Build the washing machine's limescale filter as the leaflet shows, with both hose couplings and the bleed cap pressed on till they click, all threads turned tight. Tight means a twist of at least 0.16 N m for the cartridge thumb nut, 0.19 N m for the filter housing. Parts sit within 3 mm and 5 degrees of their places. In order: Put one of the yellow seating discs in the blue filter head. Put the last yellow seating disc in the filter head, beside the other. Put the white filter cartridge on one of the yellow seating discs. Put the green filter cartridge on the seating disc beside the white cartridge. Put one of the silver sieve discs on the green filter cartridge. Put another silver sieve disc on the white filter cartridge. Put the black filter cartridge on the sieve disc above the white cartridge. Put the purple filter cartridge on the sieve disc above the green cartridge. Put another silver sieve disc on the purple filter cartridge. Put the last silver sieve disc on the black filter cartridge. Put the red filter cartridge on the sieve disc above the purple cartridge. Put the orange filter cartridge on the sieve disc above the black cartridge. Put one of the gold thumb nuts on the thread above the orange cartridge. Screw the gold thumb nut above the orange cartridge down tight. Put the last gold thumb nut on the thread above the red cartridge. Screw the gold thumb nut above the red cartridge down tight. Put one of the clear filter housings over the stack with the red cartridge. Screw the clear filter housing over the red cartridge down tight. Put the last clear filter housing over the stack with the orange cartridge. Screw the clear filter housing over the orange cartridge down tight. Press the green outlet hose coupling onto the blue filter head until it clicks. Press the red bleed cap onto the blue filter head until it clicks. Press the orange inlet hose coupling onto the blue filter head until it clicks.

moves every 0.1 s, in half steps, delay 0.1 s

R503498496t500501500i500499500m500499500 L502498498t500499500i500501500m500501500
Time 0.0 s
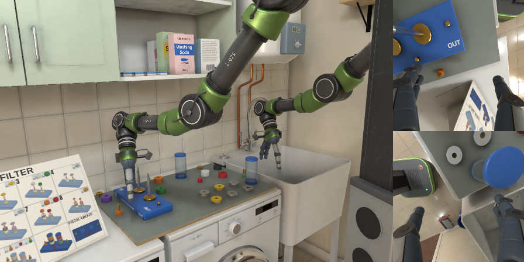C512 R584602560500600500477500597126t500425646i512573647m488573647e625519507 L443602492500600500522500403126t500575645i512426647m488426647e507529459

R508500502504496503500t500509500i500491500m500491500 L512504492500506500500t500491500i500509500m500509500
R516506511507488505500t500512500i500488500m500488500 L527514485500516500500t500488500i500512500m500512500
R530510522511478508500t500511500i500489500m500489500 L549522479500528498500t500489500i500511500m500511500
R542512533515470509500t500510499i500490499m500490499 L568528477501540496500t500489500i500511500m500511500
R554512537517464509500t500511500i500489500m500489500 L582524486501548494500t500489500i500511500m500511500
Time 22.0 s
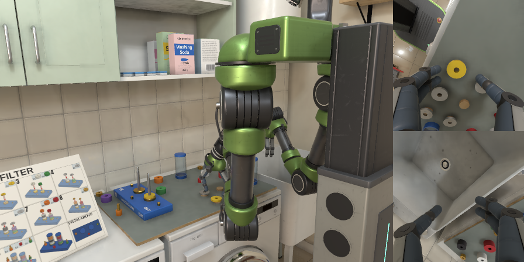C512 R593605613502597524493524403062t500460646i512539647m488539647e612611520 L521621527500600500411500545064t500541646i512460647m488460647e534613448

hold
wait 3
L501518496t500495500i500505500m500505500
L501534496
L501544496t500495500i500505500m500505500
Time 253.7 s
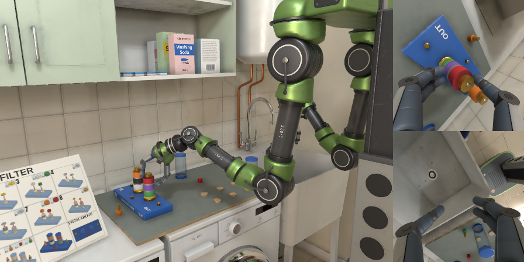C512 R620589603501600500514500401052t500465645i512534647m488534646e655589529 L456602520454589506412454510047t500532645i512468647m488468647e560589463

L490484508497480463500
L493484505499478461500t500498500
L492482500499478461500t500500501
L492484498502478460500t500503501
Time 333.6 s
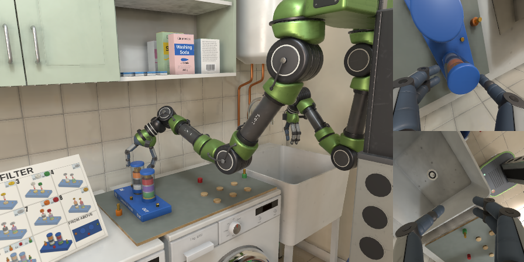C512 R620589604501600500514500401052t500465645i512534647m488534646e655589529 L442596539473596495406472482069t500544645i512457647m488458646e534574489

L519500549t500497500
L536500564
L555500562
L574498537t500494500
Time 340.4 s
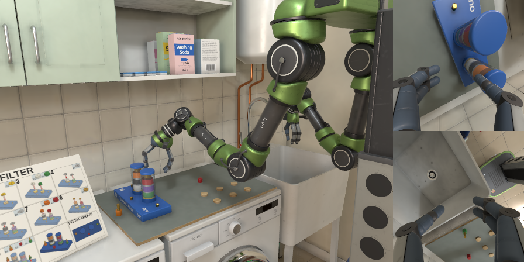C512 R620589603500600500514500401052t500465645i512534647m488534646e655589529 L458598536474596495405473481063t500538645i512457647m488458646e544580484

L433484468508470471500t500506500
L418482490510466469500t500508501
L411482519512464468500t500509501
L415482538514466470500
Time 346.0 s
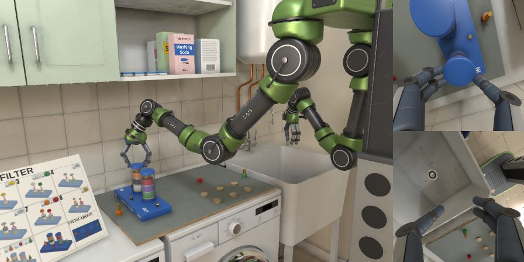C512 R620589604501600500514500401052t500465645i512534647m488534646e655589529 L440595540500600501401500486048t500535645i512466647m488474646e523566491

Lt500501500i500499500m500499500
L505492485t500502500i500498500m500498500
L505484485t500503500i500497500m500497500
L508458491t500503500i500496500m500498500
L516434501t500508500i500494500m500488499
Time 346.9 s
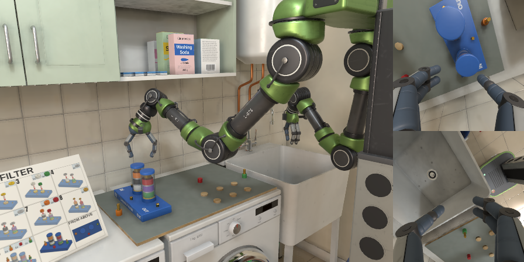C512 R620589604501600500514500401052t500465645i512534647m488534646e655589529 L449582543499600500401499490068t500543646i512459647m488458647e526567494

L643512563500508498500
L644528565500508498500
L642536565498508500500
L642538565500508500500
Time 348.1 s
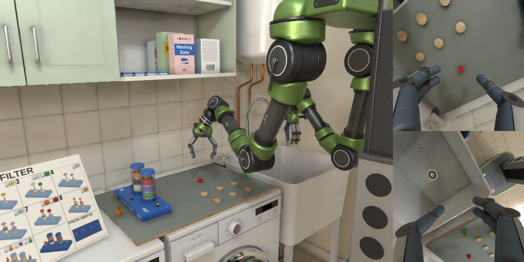C512 R620589604501600500514500401052t500465645i512534647m488534646e655589529 L514597572499600500400499503067t500543646i512459647m488458647e558578497

L641540562500508498500
L641540562500508500500
L640540564500508500500
L641540562500508500500
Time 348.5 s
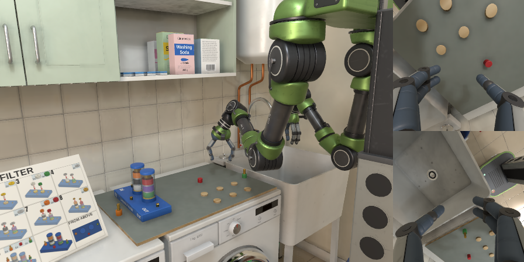C512 R620589604501600500514500401052t500465645i512534647m488534646e655589529 L536604581500600500400500507067t500543646i512459647m488458647e566577500

L633546559500508498500
L622550555502508498500
L596552541
L568544528
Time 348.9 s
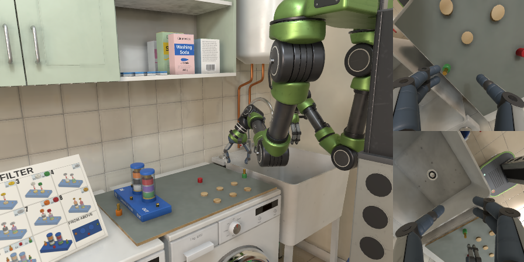C512 R620589604500600500514500401052t500465645i512534647m488534646e655589529 L555611590500600500401500511067t500543646i512459647m488458647e573575504

L538530514
L517516505
hold
hold
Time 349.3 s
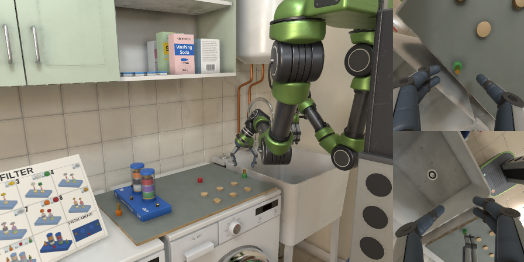C512 R620589604500600500514500401052t500465645i512534647m488534646e655589529 L560615592500600500401500512067t500543646i512459647m488458647e574575505

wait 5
L497500495
hold
hold
hold
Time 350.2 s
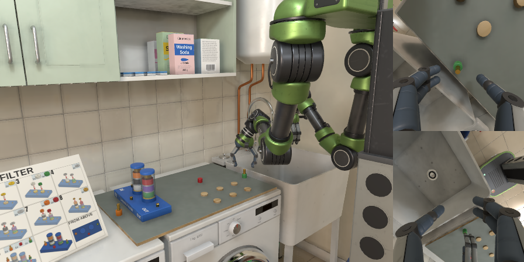C512 R620589604500600500514500401052t500465645i512534647m488534646e655589529 L560615592500600500401500512067t500543646i512459647m488458647e574575505

hold
L500514498t500495500i500505500m500505500
L500528498
L500540498i500505500m500505500
L498540498t500495500i500505500m500505500
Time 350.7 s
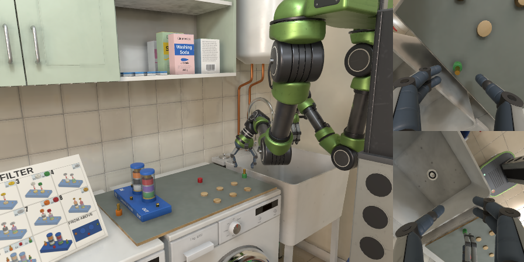C512 R620589604500600500514500401052t500465645i512534647m488534646e655589529 L560618592500600500401500512060t500539646i512462647m488462647e574575504

L498536498t500495500i500505500m500505500
L498532498t500495500i500505500m500505500
L498528498t500495500i500505500m500505500
L500524498t500495500i500505500m500505500
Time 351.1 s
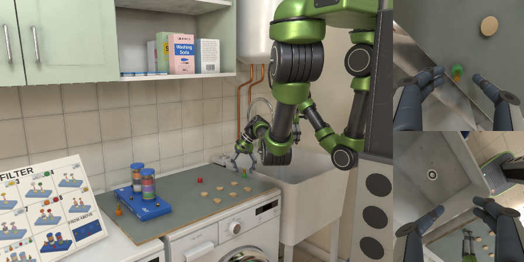C512 R620589604500600500514500401052t500465645i512534647m488534646e655589529 L560624592500600500401500512048t500533646i512468647m488467647e574575504

L500520498t500494500i500505500m500505500
L500514498t500494500i500505500m500505500
L498510498t500494500i500506500m500505500
L498508498t500494500i500506500m500505500
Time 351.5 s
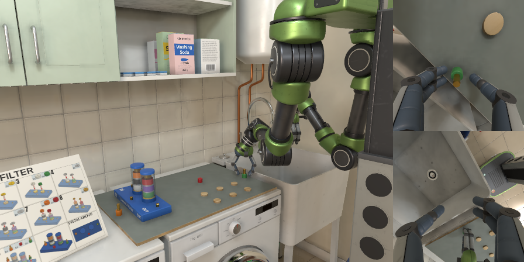C512 R620589604500600500514500401052t500465645i512534647m488534646e655589529 L560627592500600500401500512038t500527646i512473647m488472647e574575504

Lt500494500i500506500m500505500
Lt500494500i500506500m500505500
L500500498t500494500i500506500m500505500
Lt500494500i500506500m500505500
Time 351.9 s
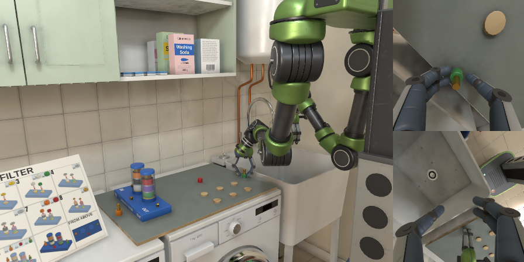C512 R620589604500600500514500401052t500465645i512534647m488534646e655589529 L559628592500600500401500512024t500520646i512480647m488478647e574575504

Lt500494500i500506500m500505500
Lt500494500i500506500m500505500
Lt500499500i500501500m500505500
Lt500493497i500505498m500504498
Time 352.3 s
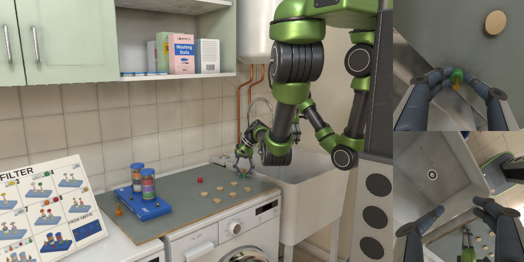C512 R620589604500600500514500401052t500465645i512534647m488534646e655589529 L559628592500600500401500512016t500516647i512484648m488482647e574575504

L500494498t500483492i500513494m500512495
L497488493t500476487i500519491m500517492
L484478477t500481491i500515494m500514495
L467470451500498500500m500515495
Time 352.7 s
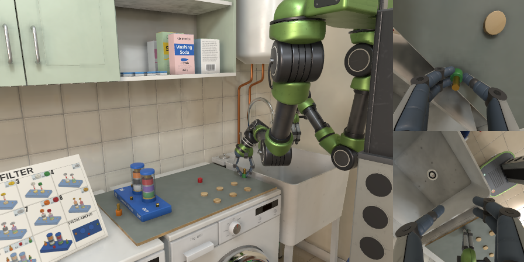C512 R620589604500600500514500401052t500465645i512534647m488534646e655589529 L559627592500600500401500512012t500513645i512485646m488483646e574576503

L446466422500496500500i500515494m500515494
L430464399500494500500
L421466385500492500500
L414466377498492500500t500481491i500517493m500517493
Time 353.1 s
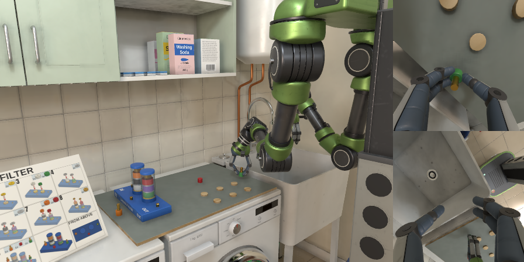C512 R620589604500600500514500401052t500465645i512534647m488534646e655589529 L551622582500600501400500510012t500513645i512485647m488482647e571581492

L412468377498490500500t500479489i500519492m500519492
L410468378498490500500t500476488i500521491m500521491
L407468382
L405468383500492502500
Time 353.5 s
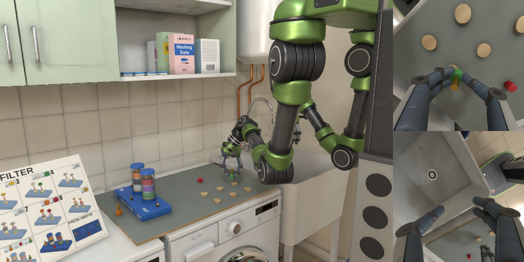C512 R620589604500600500514500401052t500465645i512534647m488534646e655589529 L536617561501600500400501505012t500513644i512485647m488483646e568586479

L402468385500492502500t500477488
L400470387500490502500
L397468390498490502500
L395468394498490500500
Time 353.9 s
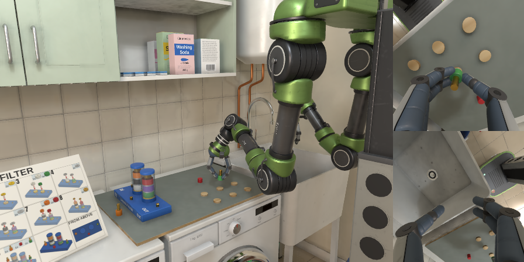C512 R620589604500600500514500401052t500465645i512534647m488534646e655589529 L522613547500600501400500501012t500513644i512485647m488483646e566588469

L392468397500492500500
L387468400500492502500
L385470402500492502500
L384468406500492502500
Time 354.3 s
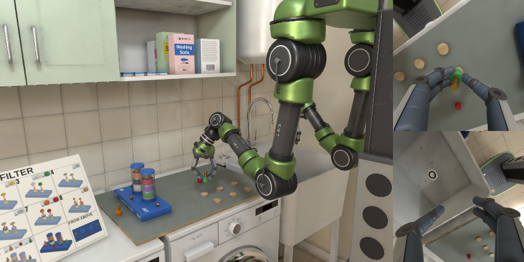C512 R620589604500600500514500401052t500465645i512534647m488534646e655589529 L505608532501600501400501496012t500513644i512485647m488483646e564589466

L381468409500492502500
L379468411500492502500
L376472415500490502500
L376478416498490502500
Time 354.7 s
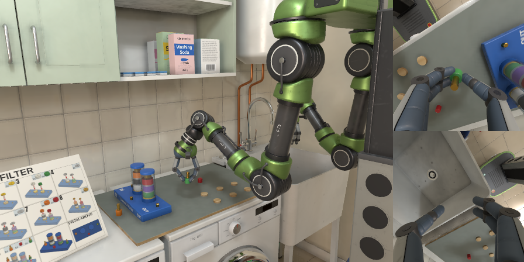C512 R620589604500600500514500401052t500465645i512534647m488534646e655589529 L487603518501600501400501492012t500513644i512485647m488483646e558588467

L385500422
L395522431500494502500
L419536445500494502500
L445536461
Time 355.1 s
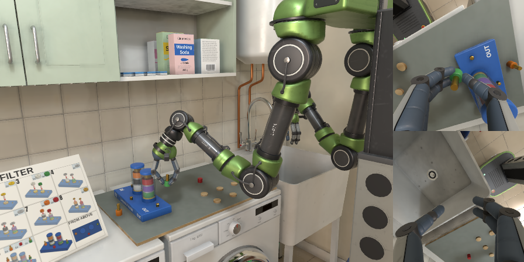C512 R620589604500600500514500401052t500465645i512534647m488534646e655589529 L469604507501600500401501488012t500513644i512485647m488483646e550586467

L470524478
hold
L497504495
hold
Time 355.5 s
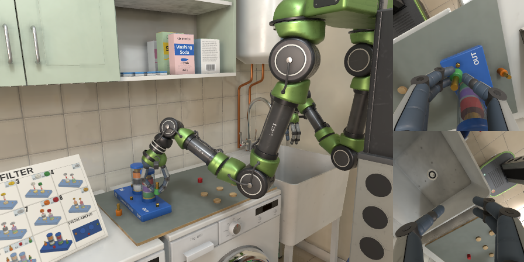C512 R620589604501600500514500401052t500465645i512534647m488534646e655589529 L463608504500600500401500486012t500513644i512485647m488483646e549586467

hold
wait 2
Lt500478489i500521490m500522490
hold
L504498501
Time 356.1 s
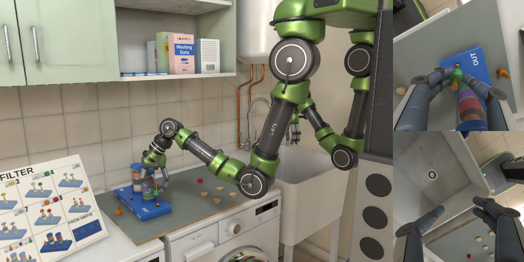C512 R620589604501600500514500401052t500465645i512534647m488534646e655589529 L463608504500600500401500486012t500513644i512485646m488483646e550586466

hold
hold
hold
hold
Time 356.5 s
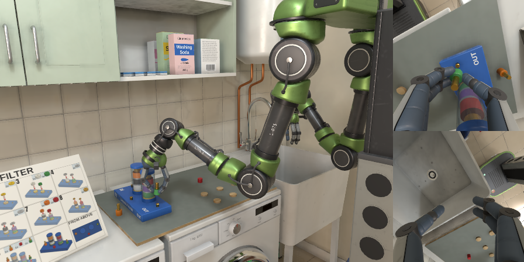C512 R620589604501600500514500401052t500465645i512534647m488534646e655589529 L463608504500600500401500486012t500513644i512485646m488483646e550586466

L500522498501500494500t500471484i500526487m500527487
L501544496502500488500t500470483i500528486m500528486
L499554496502500488500t500469482
L501546496m500529485
L500534498
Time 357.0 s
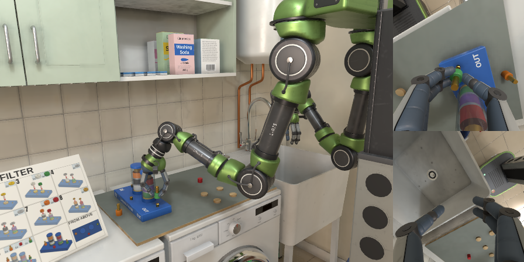C512 R620589604501600500514500401052t500465645i512534647m488534646e655589529 L463614504505600501401505486011t500513644i512486646m488483646e549586466

L502526498
L502520500
L502520498
L502524500
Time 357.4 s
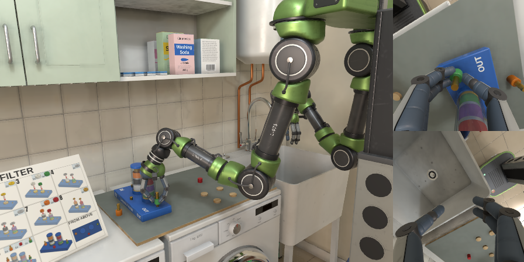C512 R620589604501600500514500401052t500465645i512534647m488534646e655589529 L463618504505600501401506486011t500513644i512486646m488483646e550586466

L502532498
L504536501
L504540501
L504538501t500468480i500527487m500527488
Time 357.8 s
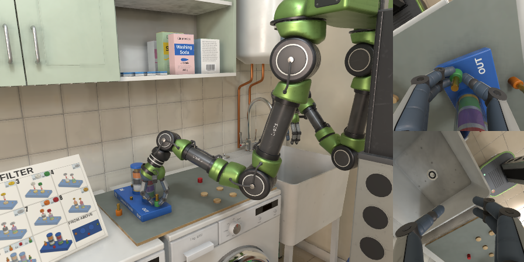C512 R620589604500600500514500401052t500465645i512534647m488534646e655589529 L463621503505600501401505486011t500513644i512486646m488483646e551586465

L504532501
hold
hold
hold
hold
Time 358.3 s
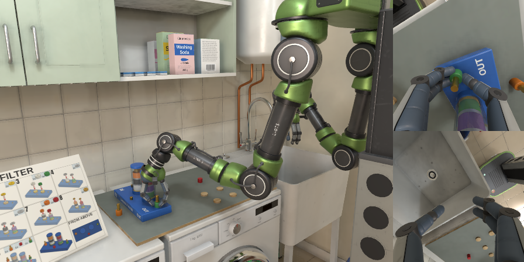C512 R621589603500600500514500401052t500465645i512534647m488534646e655589529 L463621503504600501401505486011t500513644i512485646m488483646e551586465

hold
L504514501
L504500501
L504496501
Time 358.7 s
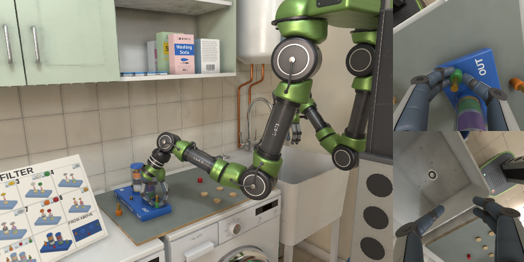C512 R621589603500600500514500401052t500465645i512534647m488534646e655589529 L463621503505600501401505486011t500513644i512486646m488483646e550587465

L504492501
hold
hold
hold
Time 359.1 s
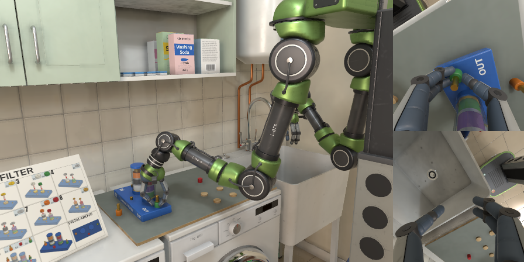C512 R620589604501600500514500401052t500465645i512534647m488534646e655589530 L463621503506600501401506486011t500513644i512486646m488483646e550587465

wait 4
L504492501t500483492i500514494m500515495
Lt500499500i500501500m500501500
L504488501t500501500i500499500m500499500
L504482501t500502500i500497500m500497500
L504458501t500502499i500497499m500496499
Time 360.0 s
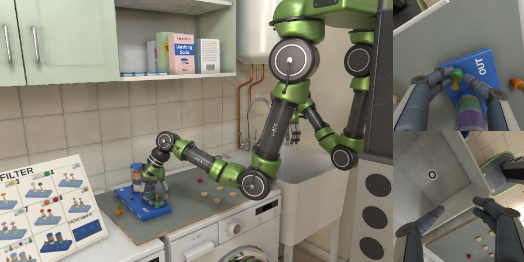C512 R620589604501600500514500401052t500465645i512534647m488534646e655589529 L463620503506600501401506486016t500516645i512484647m488481647e551587465

L504432503t500508500i500491500m500492500
L505402507t500514500i500488500m500490500
L507378514500502500500t500512501m500493500
L512364521500504500500m500496500
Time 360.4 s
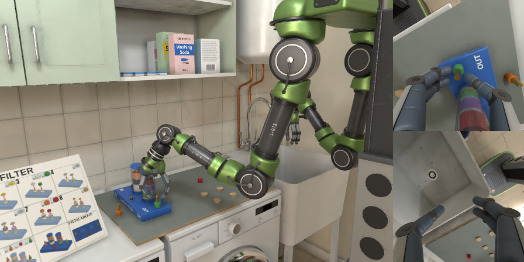C512 R620589604501600500514500401052t500465645i512534647m488534646e655589529 L463610504505600501401505486033t500525645i512475647m488474646e547585468

L519362530500508500500
L532380553500512500500
L546408578500516500500
L556454601500520500500
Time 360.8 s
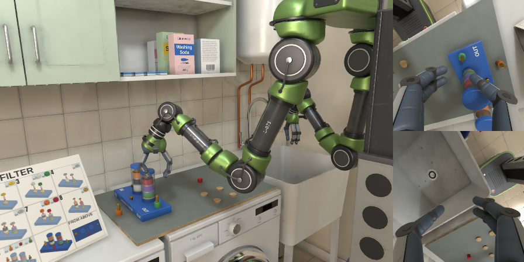C512 R620589604501600500514500401052t500465645i512534647m488534646e655589529 L466590510505600501401505490041t500529645i512471647m488471646e541582474

L561496614500522502500t500501500
L565532617500522502500
L566552619502522502500
L565560617502522502500
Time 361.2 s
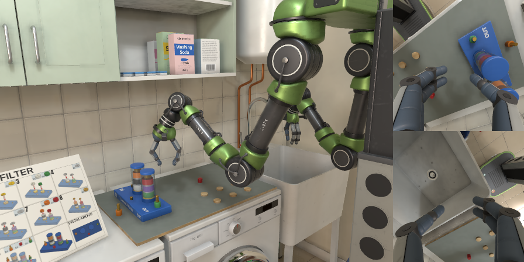C512 R620589604501600500514500401052t500465645i512534647m488534646e655589529 L475589527504600500400504502042t500530645i512471647m488471646e544582479

L565564617502524502500
L565566617502524502500
L565566617502524502500
L565566617502522502500
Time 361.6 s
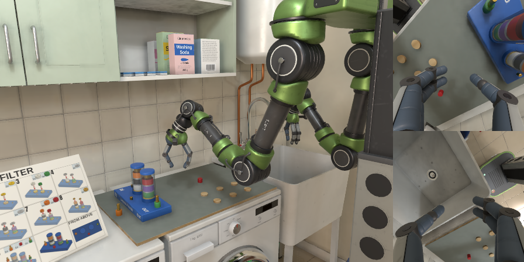C512 R620589604501600500514500401052t500465645i512534647m488534646e655589529 L485599544503600500401503514042t500530645i512471647m488471646e550582483

L563564616502522502500
L563564616502522502500
L563564616502524502500
L562562612502522502500
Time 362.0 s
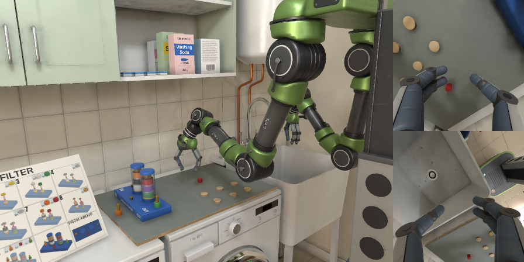C512 R620589604501600500514500401052t500465645i512534647m488534646e655589529 L495609562501600499403502525042t500530645i512471647m488471646e553581488

L557558603502520502500
L547548583502516500500
L533534560502512500500
L520520534502508500500
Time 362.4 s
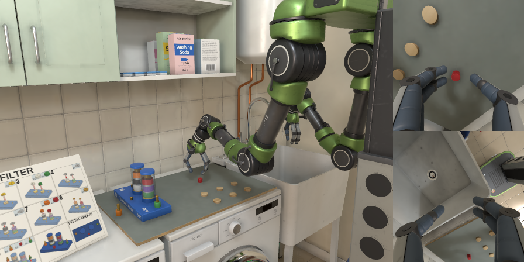C512 R620589604500600500514500401052t500465645i512534647m488534646e655589529 L503618578500600499406501535042t500530645i512471647m488471646e554578495

hold
L505502505
hold
hold
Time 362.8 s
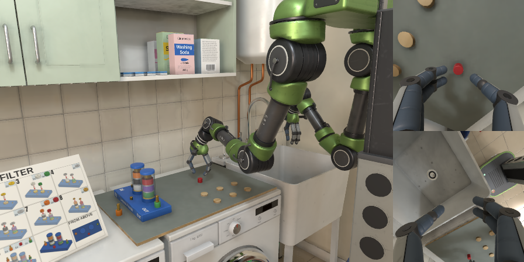C512 R620589604500600500514500401052t500465645i512534647m488534646e655589529 L505620581500600500407500538042t500530645i512471647m488471646e554578496

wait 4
L499498496
hold
hold
hold
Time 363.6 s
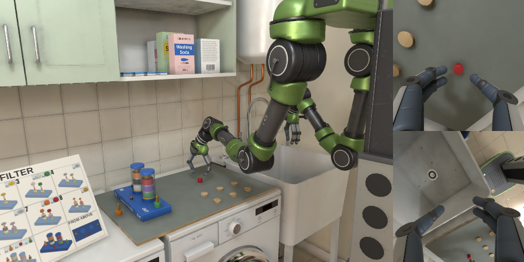C512 R620589604500600500514500401052t500465645i512534647m488534646e655589529 L505620581500600500407500538042t500530645i512471647m488471646e554578496

hold
L500520498t500496500i500505500m500505500
L498538498
L498548498t500496500i500505500
L498542500t500496500i500505500m500505500
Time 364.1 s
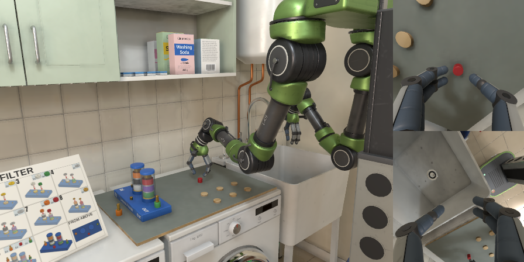C512 R620589604500600500514500401052t500465645i512534647m488534646e655589529 L505623581500600500407500538035t500527645i512475647m488475646e555578495

L500530500t500496500i500505500m500504500
L500518500t500496500i500505500m500504500
Lt500496500i500505500m500504500
Lt500496500i500505500m500504500
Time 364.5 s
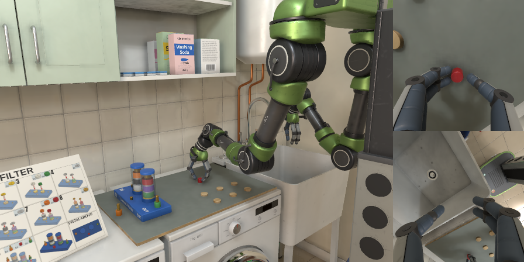C512 R620589604500600500514500401052t500465645i512534647m488534646e655589529 L504628581500600500407500538026t500523645i512480647m488479646e555578495

Lt500496500i500505500m500504500
Lt500496500i500505500m500504500
Lt500496500i500505500m500504500
Lt500501500i500505500m500505500
